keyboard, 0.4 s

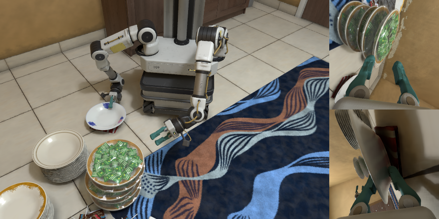R -317 1062 1133, -12 25 -96, 4 97 25, 16. L -30 817 682, -84 40 -35, -37 -91 -16, 36. Camera 1101, 0 69 72, 100 -1 0

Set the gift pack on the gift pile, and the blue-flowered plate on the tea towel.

R> d4 r15 w28
